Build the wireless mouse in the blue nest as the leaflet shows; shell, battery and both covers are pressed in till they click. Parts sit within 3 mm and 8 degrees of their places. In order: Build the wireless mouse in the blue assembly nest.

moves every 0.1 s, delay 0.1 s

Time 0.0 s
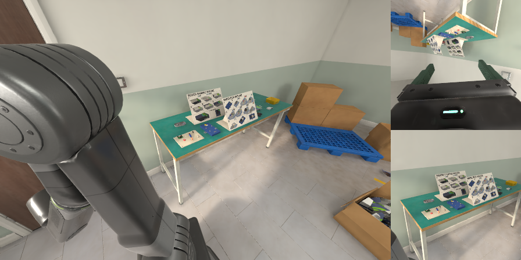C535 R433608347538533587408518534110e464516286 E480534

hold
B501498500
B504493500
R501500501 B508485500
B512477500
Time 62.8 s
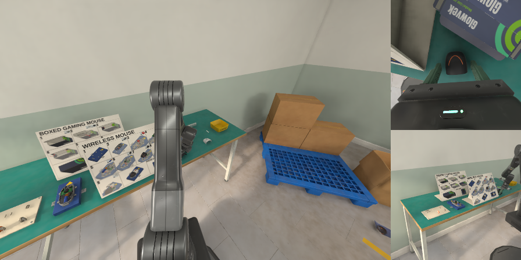C535 R478672420473594520562501579072e480541355 E480534

hold
hold
R500499499500500500475
hold
hold
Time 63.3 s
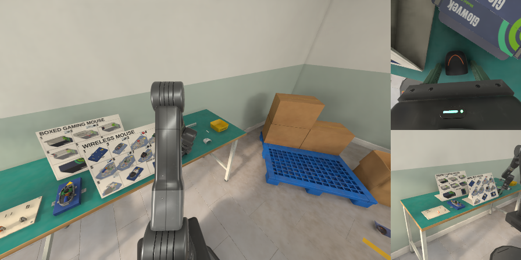C535 R478674419473594521562500579072e480541356 E480534

hold
hold
hold
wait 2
R499493499
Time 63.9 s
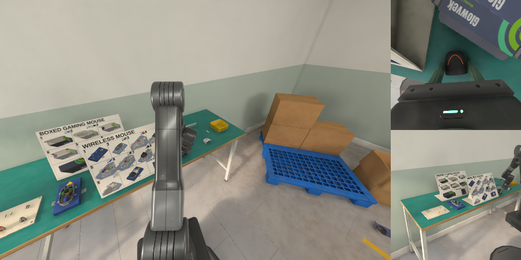C535 R478674419473594521562500579056e480541356 E480534

R499485499500499500500
R500468499500493500500
R500453499500486500500
R499447498500483500500
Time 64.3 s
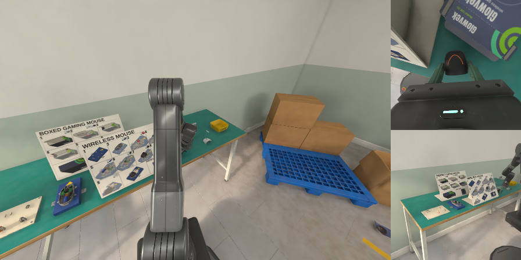C535 R478663419472594519555500583056e480538351 E480534

R498447497500483500500
R495447495500482500500
R492448493500481500500
R485451488500479500500
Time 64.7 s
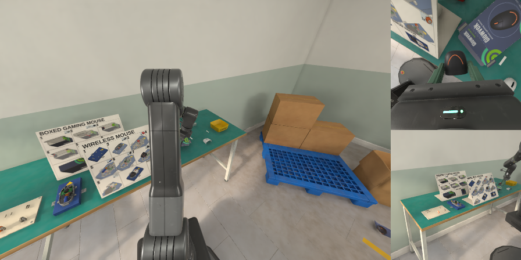C535 R476640418468594511531500595056e481530339 E480534

R477455483500478500500
R469464477500478500500
R463473473499478500500
R459483470499479500500
